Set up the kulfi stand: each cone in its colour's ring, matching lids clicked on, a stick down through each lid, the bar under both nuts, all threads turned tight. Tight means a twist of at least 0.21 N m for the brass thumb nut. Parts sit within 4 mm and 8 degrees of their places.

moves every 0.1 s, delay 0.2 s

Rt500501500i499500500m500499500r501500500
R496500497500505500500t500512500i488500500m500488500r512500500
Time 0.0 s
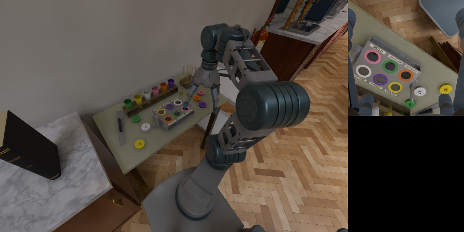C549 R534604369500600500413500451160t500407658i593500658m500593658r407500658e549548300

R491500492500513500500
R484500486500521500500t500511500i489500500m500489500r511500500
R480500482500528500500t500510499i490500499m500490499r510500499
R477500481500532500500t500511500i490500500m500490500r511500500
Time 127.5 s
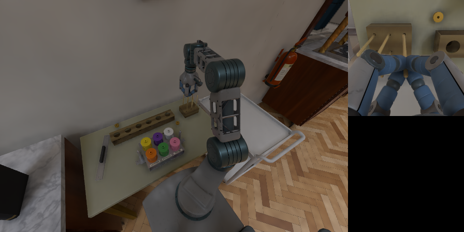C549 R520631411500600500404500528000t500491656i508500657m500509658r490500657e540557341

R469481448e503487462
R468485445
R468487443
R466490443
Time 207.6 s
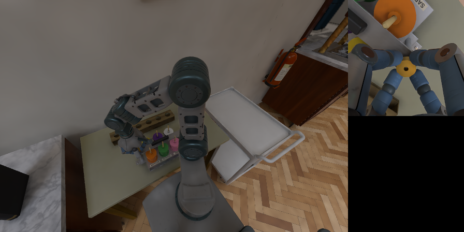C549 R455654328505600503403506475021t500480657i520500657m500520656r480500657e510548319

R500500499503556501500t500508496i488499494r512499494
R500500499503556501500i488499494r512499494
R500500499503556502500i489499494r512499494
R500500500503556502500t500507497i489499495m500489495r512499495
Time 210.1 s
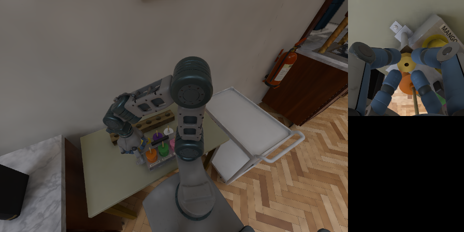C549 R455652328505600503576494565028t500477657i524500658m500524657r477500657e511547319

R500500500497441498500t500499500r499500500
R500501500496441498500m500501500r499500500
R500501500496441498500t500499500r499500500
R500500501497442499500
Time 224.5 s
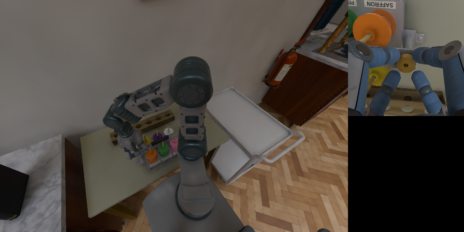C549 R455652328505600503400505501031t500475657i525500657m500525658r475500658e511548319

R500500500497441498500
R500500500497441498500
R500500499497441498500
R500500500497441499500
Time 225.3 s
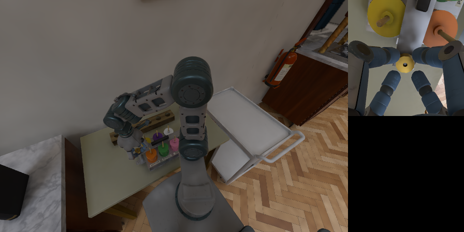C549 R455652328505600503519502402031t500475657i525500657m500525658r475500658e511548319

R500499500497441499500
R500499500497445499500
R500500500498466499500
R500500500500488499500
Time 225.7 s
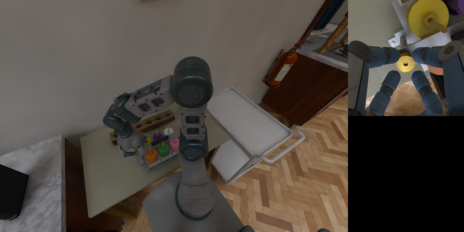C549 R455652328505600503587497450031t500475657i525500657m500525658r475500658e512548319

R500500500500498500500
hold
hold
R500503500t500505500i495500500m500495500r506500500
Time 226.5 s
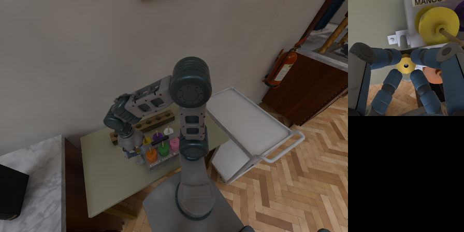C549 R454653328505600503584497446024t500479658i522500658m500521658r479500658e511548320

R501501500503559502500t500506497i492500496m500493496r508500496
R501500500503559502500t500508497i489500495m500491495r509500495
R501500500503559501500r510500495
R501500500503559501500
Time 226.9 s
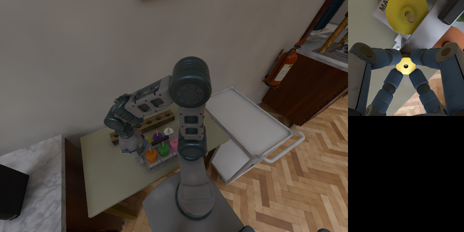C549 R454653328505600503514502401022t500479657i521500657m500520657r480500658e511548319

R501500500503559501500e501502502
R501500499503559501500m500493497
R501500499503559502500
R501500499503559502500
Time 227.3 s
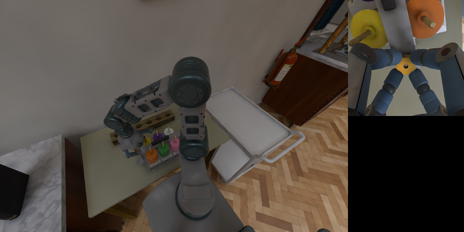C549 R454653328505600503433506426021t500479658i520500657m500520657r480500658e510548320

R501499499503559502500
R501500499503559501500
R501500499503559501500
R501500499503559502500i492499497m500492496r511499495
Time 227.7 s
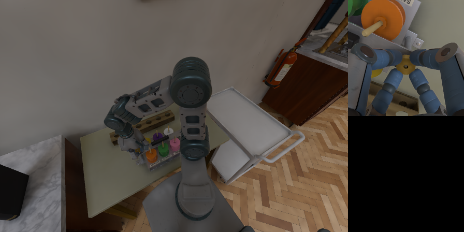C549 R454653328505600503400505506021t500479657i520500657m500520657r480500658e510548319

R501500499503559502500
R500500499503559501500
R500500499503559501500
R500500499503558502500
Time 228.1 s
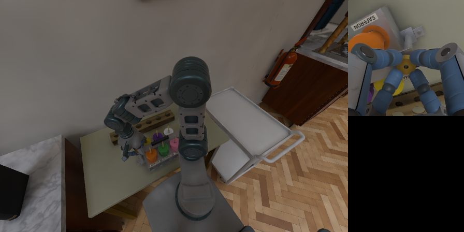C549 R454653328505600503441501581022t500480657i520500657m500520657r480500658e510548319

R500500499503558502500
R500500499503559502500
R500500499504559502500
R500500499504559501500
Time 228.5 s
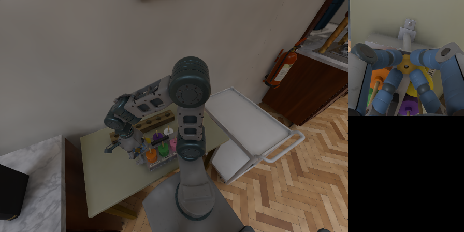C549 R455653328505600503525496597021t500480657i521500657m500520657r480500658e510547319

R500500499503559501500
R500500499503559502500e501501502
R500500500503555502500
R500500500502535501500
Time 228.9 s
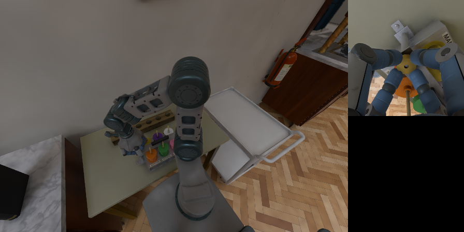C549 R455653328506600503590494542021t500480657i521500657m500520657r481500658e511547319

R500500500501513500500
hold
Rt500505498m500493497r509499496
R500499500t500503499i495500498m500496499r505500498
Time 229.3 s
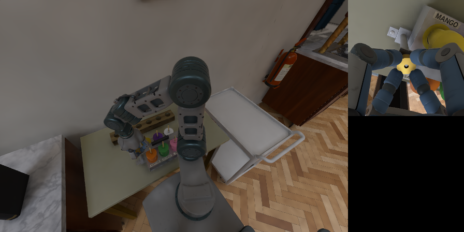C549 R454653328505600503599495512021t500480657i521500658m500520657r481500658e510548319

R500497500t500501499i498500499m500499499r502500499
R500495500499496500500t500499500i501500500m500501500r499500500
R500495500498476499500t500497500i503500500m500503500r497500500
R500498500498454498500t500496500i504500500m500504500r496500500
R500500500497443498500r495500500
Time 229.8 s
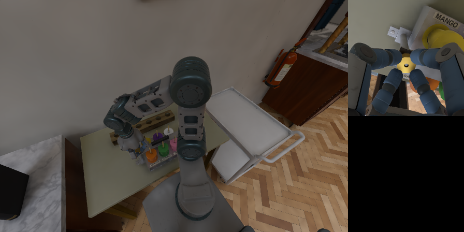C549 R455652328505600503598494519022t500479657i522500658m500520657r480500658e511547319

R500500500497441499500m500502500
R500500500497441499500
R500500500497441498500
R500500500497441498500
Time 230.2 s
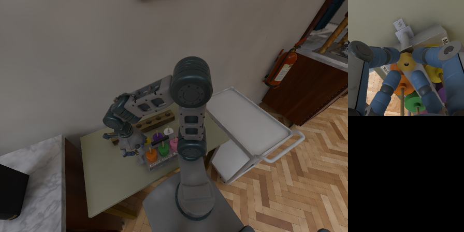C549 R455652328505600503551495586030t500475657i525500658m500524657r475500658e511547319

R500500500497441498500
R500500500497441498500
R500500500497441498500
R500500500496441498500
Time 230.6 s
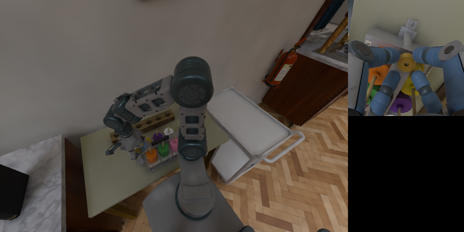C549 R454652328505600503466498594030t500475657i525500658m500524657r475500658e511548319

R500500500497441498500
R500500500497441498500
R500500500497441498500
R500500500497441498500
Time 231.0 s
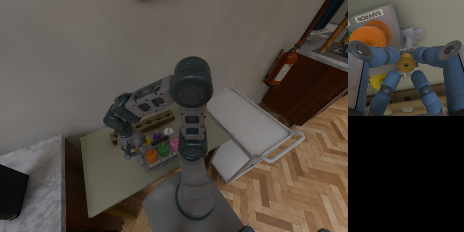C549 R454652328505600503406504533030t500475657i525500658m500524657r475500658e511548319

R500500500497441498500
R500500500497441498500
R500500500497441498500
R500499500497441498500
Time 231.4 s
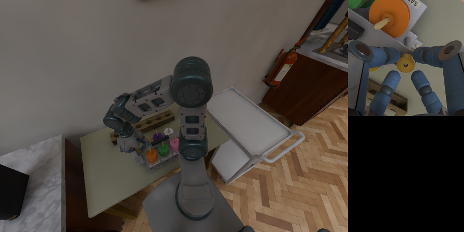C549 R455652328505600503415506448030t500475657i525500658m500524657r475500658e511548320

R500499500497442499500
R500500500497442499500
R500500500497441498500
R500500500497441498500
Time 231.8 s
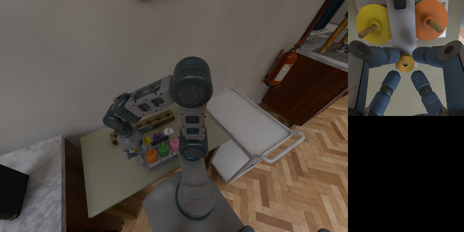C549 R455652328505600503485504401030t500475657i525500658m500524657r475500658e512548319

R500500500497441498500
R500500500497441498500
R500500499497445499500
R500500499498465499500
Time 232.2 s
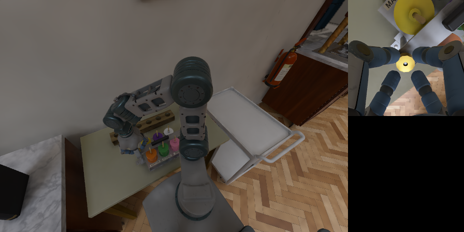C549 R454652328506600503567498426030t500475657i525500658m500524657r475500658e511548319

hold
hold
hold
R501503501t500505501i495500500m500496501r506500500
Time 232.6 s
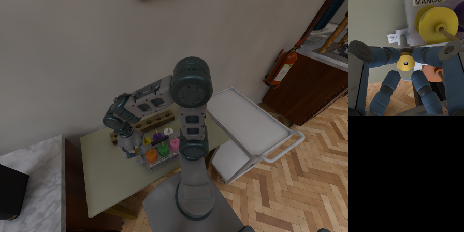C549 R454652328506600503592496460030t500475657i525500658m500524657r475500658e511548319

R500506501500504501500t500505501
R500505500501524501500t500505500i495500500m500496500r506500500
R501502500503546501500t500500499m500494500r506500500
R500500500503557502500t500505498i495500498m500496498r504500498
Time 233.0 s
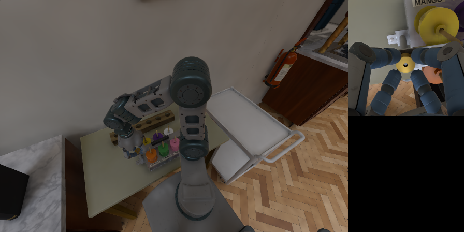C549 R454653328505600503589497454024t500479658i522500658m500522658r479500658e510548320

R500500500503559502500t500508496i491500495m500492496r508500495
R501500500503559502500t500509496i489500494m500491495r509500494
R501500500503559501500t500508497i490500496r510500495
R500499499503559501500i491500496m500492496
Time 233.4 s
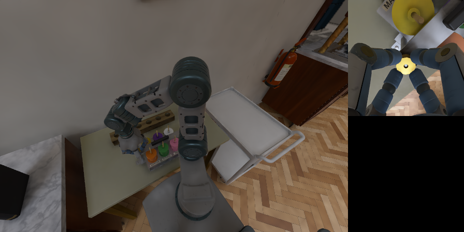C549 R454654328505600503525502403022t500479658i521500657m500520657r480500658e510548319

R500499499503559501500e502502502
R501499499503559502500
R501499499503559502500
R500500499503559501500
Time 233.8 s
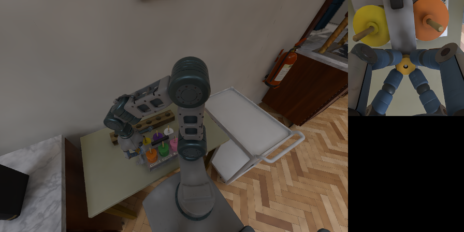C549 R455654328505600503441506419021t500479658i521500657m500520657r480500657e511548320

R501499499503559502500
R501499499503559502500
R500499499503559502500
R500499499503559502500
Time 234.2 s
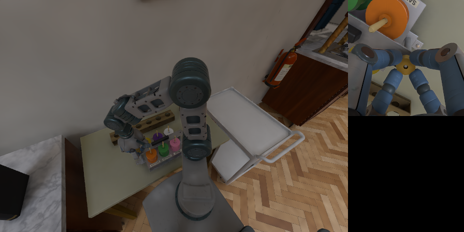C549 R454654328505600503400505494021t500480658i520500657m500520657r480500658e510548320

R500499499503559502500
R500499499503559501500
R500499499503555501500
R500500499502535501500
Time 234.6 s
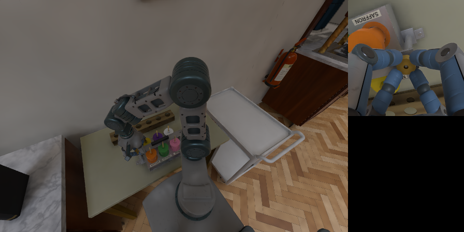C549 R454654328505600503432501574021t500480658i520500657m500521657r480500658e510548320

R500500499501513501500
hold
hold
R500501500501519501500t500508496i490500495m499487494r514500493
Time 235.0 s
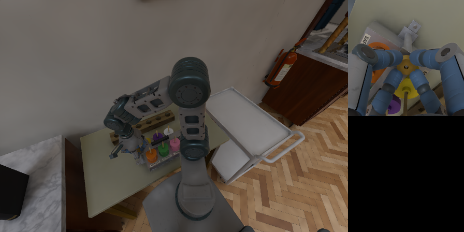C549 R454654328505600503468499595022t500480658i520500657m500521657r480500658e510548319

R500502500502538501500t500514493i482500491m499479489r522500488
R500502500502545501500t500518490i475500486m499473484r528500483
R500502500502546501500m499472484
R500502500503547502500m499472484r527500484
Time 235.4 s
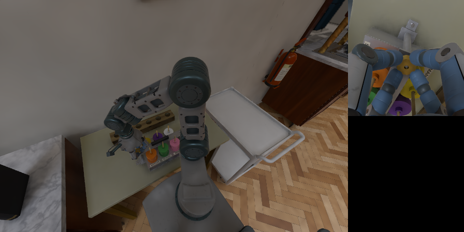C549 R454654328506600503503497600021t500481657i520500657m500521657r480500657e510548320

R500502500503547502500m499473484
R500501500502547501500
R500501500502543501500
R501501500502527501500
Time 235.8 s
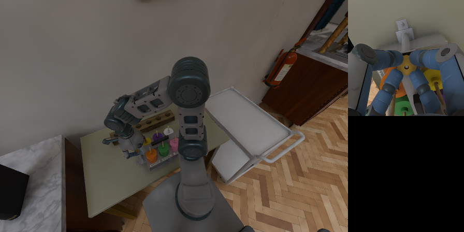C549 R454654328505600503565494576020t500481657i520500657m500521657r481500657e510548320

R501501500501511500500
hold
hold
R501501500501510501500
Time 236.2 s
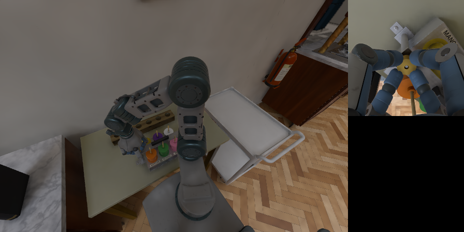C549 R454654328505600503586494551020t500481657i520500657m500521657r481500657e510548319

R501501500501517501500
R501501500501513500500
hold
hold
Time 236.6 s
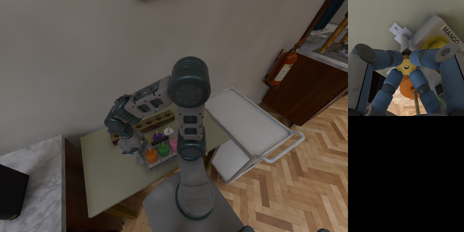C549 R454654328505600503592495539020t500481657i520500657m500521657r481500657e510548319

R501498500500502500500t500513494i480501490m499479489r521501489
R501494500t500504498i493500497m500493497r507500497
Rt500499500i501500500m500501500r499500500
Rt500497499i503500499m500504500r496500500
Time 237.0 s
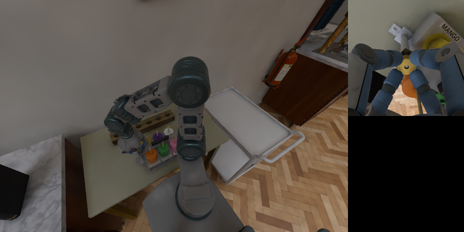C549 R455654328505600503592494538021t500481657i521500657m500520657r481500657e511548319

Rt500494500i506500500m500508501r493500500
R500500500
Rm500503500r496500500
R499498500t500497500i503500500m500502500r497500500
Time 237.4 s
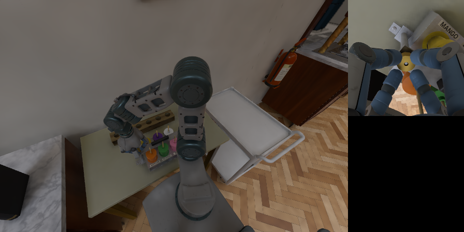C549 R455652328505600503593494536028t500477657i524500657m500524657r477500657e511547319

R498489502500498500500i502500501r497500501
R496479505500494500500t500498501
R491480512500485500500
R484488521500475500500m500501500
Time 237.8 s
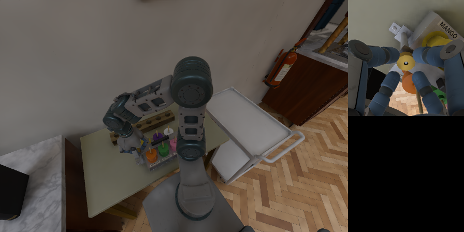C549 R454649328505600503592494539034t500473657i527500657m500527657r474500657e513547319

R478497528499467500500
R475502531499463501500
R475507533499461501500
R475510533500460501500
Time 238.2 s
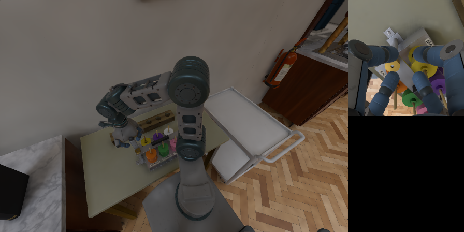C549 R447645338503600503570495571035t500473658i527500658m500527657r473500657e506548321

R474512533500459501500
R474513533500459501500e474515518
R474515534499460500500
R475517533499460500500
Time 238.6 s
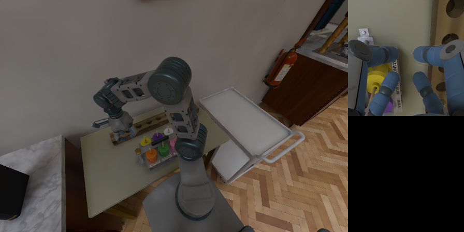C549 R435649352500600503517497598036t500473658i527500658m500528657r473500657e494553328

R474518533500460501500
R474519533500460501500
R474520533500459500500
R474521533500459500500
